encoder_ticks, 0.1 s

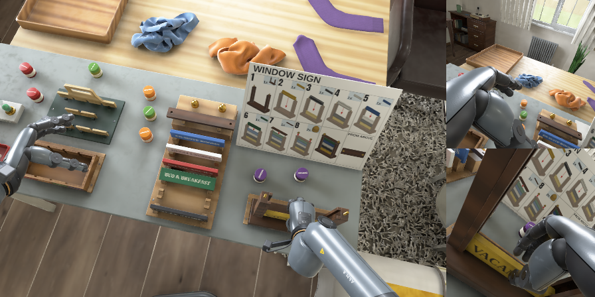R joints 68 113 -100 123 -141 31 -102, 436 -421 897, 7 -3 -100, 96 -28 7, 23, tips 16 27 124, 25 67 125, 6 67 124, -13 41 61. L joints 47 57 -14 113 -119 75 -95, 576 80 1221, 24 -70 -67, -94 -35 3, 96, tips 17 13 122, 29 -106 123, 6 -107 125, -18 -107 121. Torso joints 683. Base. Camera 293 -209 1858, 36 -3 -93, -8 -100 0
2818,3333,914,3443,445,2404,887,23,16,27,124,25,67,125,6,67,124,-13,41,61,2580,2695,1894,3334,696,2902,962,96,17,13,122,29,-106,123,6,-107,125,-18,-107,121,683,0,0,2048

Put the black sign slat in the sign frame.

2913,3410,882,3463,592,2415,726,24,16,26,124,26,67,125,6,66,124,-13,40,65,2581,2696,1894,3335,697,2904,962,96,17,13,122,29,-106,124,6,-107,125,-18,-107,121,682,0,0,2048
